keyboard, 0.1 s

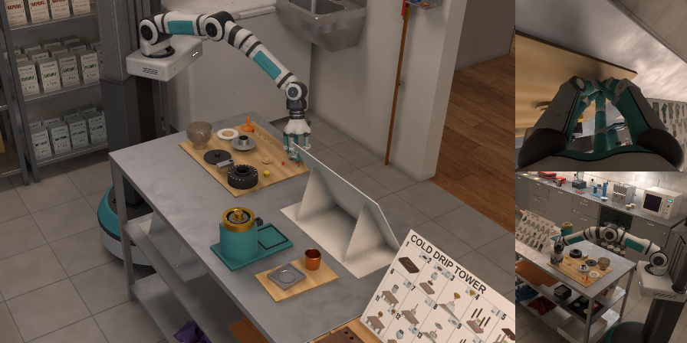R 168 1334 2176, 4 92 -38, 10 -38 -92, 5, tips 0 -11 146, 11 -2 147, 7 7 145, -7 8 145, -11 -3 146. Base. Camera 2146, 1 54 84, 100 -1 0

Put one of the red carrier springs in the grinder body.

> z14 ring 0 2 0 little -1 -1 0
